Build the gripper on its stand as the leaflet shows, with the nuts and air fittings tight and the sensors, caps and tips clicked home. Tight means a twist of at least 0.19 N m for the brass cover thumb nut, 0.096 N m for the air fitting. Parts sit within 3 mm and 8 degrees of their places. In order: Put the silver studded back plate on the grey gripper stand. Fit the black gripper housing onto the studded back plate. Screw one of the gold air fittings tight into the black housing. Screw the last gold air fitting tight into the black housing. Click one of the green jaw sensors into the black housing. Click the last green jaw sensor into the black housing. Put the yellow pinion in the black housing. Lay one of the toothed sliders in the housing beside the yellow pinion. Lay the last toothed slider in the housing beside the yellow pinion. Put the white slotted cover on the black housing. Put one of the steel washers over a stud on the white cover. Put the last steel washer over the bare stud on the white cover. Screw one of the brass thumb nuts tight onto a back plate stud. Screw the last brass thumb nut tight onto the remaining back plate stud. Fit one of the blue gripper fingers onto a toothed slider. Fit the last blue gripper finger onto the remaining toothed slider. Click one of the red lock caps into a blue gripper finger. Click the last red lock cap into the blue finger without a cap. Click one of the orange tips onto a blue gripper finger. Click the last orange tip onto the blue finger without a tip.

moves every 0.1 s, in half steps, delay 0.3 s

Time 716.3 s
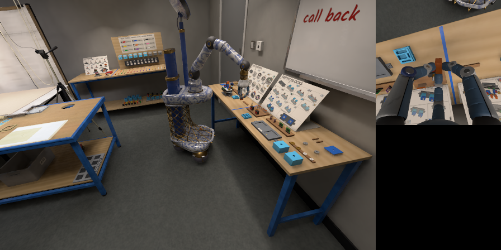C532 R600642569500600500555500584014t500486647i513508647m487508646e544537612

R486478633504492502500
R486478633502492503500
R486476633502492503500
R486476633504492502500
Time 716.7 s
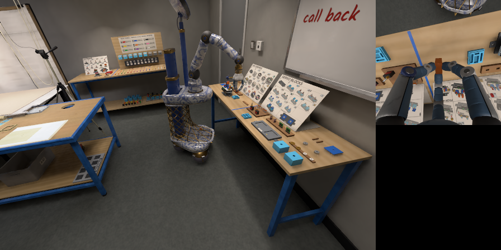C532 R597637598500600499550501587014t500486647i513508647m487508646e535528626

R487478635504492502500
R488478634503492501500
R487478632503492501500i487488491
R487482628504494502500
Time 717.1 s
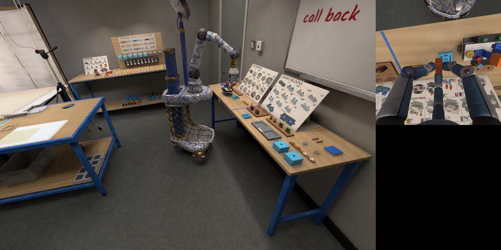C532 R595631627499600500545501589014t500486647i513508647m487508646e528523637

R488490615504494502500
R492508582503494501500
R496522547503496501500
R498518520
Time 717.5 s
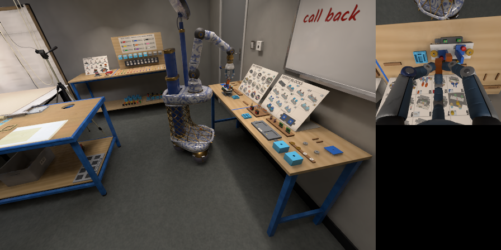C532 R592627656498600500540501592014t500486647i513507647m487508646e524522644

hold
R501500502
hold
hold
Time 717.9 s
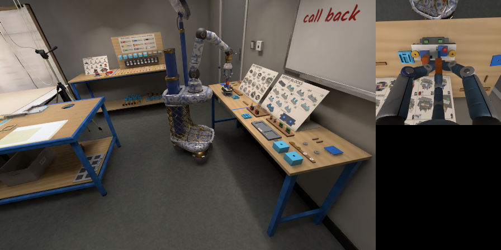C532 R591630668498600501537500593014t500486647i513507647m487508646e527523645

Rt501512494m510493495
hold
hold
R503502501499504506500
